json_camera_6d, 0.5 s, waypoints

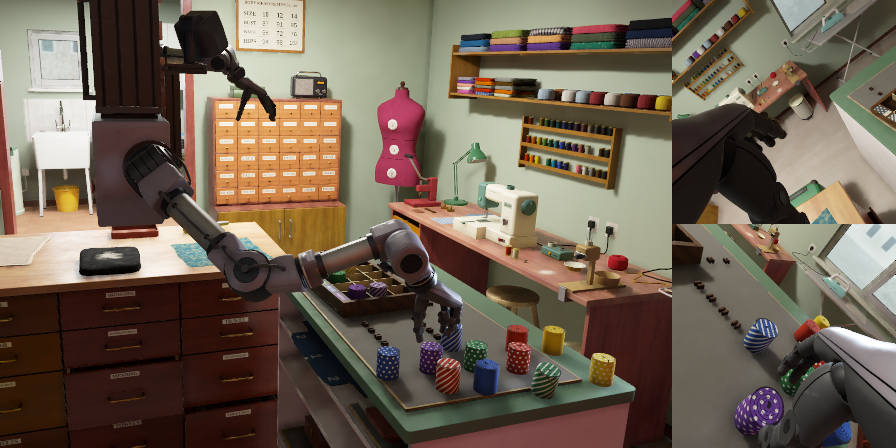R 209 233 1346, -3 97 25, 82 -11 56, 59, tips 15 10 124, 24 84 126, 5 83 125, -11 40 66, -27 38 59. L -269 -356 2098, -3 97 24, -94 5 -34, 96, tips 15 12 123, 26 -105 124, 5 -106 125, -16 -106 122, -40 -102 103. Base. Camera 1545, 3 -97 -24
{"right": {"position": [0.209, 0.233, 1.346], "rotation": [-0.574, -0.220, 0.789, 0.818, -0.114, 0.563], "gripper": 0.059, "thumb": [0.015, 0.010, 0.124], "index": [0.024, 0.084, 0.126], "middle": [0.005, 0.083, 0.125], "ring": [-0.011, 0.040, 0.066], "little": [-0.027, 0.038, 0.059]}, "left": {"position": [-0.269, -0.356, 2.098], "rotation": [0.338, 0.236, -0.911, -0.941, 0.052, -0.335], "gripper": 0.096, "thumb": [0.015, 0.012, 0.123], "index": [0.026, -0.105, 0.124], "middle": [0.005, -0.106, 0.125], "ring": [-0.016, -0.106, 0.122], "little": [-0.040, -0.102, 0.103]}, "base": [0.000, 0.000, 0.000]}

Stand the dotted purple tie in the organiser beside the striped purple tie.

{"right": {"position": [0.208, 0.258, 1.353], "rotation": [-0.574, -0.206, 0.792, 0.818, -0.114, 0.563], "gripper": 0.052, "thumb": [0.015, 0.015, 0.124], "index": [0.024, 0.080, 0.126], "middle": [0.005, 0.078, 0.125], "ring": [-0.011, 0.040, 0.066], "little": [-0.027, 0.038, 0.059]}, "left": {"position": [-0.269, -0.356, 2.098], "rotation": [0.338, 0.237, -0.911, -0.941, 0.052, -0.335], "gripper": 0.096, "thumb": [0.015, 0.012, 0.123], "index": [0.026, -0.105, 0.124], "middle": [0.005, -0.106, 0.125], "ring": [-0.016, -0.106, 0.122], "little": [-0.040, -0.102, 0.103]}, "base": [0.000, 0.000, 0.000]}
